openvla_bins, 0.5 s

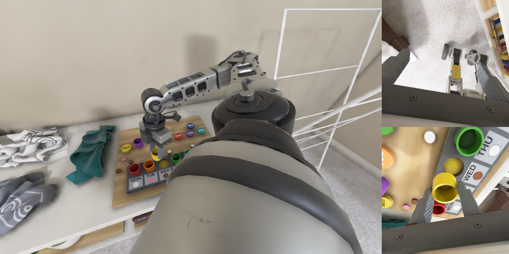R -131 95 483, -11 81 57, 78 43 -46, 39. L -403 272 -18, 0 73 68, 40 -62 67, 110. Base. Head -66 43. Camera 492, 0 -73 -68

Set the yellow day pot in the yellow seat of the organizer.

140 145 136 126 134 134 81 128 128 128 128 128 128 255 128 128 128 128 128
